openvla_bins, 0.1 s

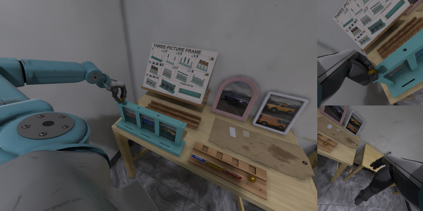R 467 332 100, 0 77 63, 77 -40 49, 96, tips 15 -12 123, 21 106 124, 4 106 125. L -205 -34 691, 0 77 64, -45 57 -69, 18, tips 19 -31 124, 21 -65 125, 4 -62 125. Base. Head 51 39. Camera 603, 0 -77 -63

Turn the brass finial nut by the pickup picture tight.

128 128 128 128 128 128 255 128 128 128 128 128 128 128 128 128 128 128 128 128 128 128 7 129 140 135 128 119 133 128 124 130 128 128 128 128 128
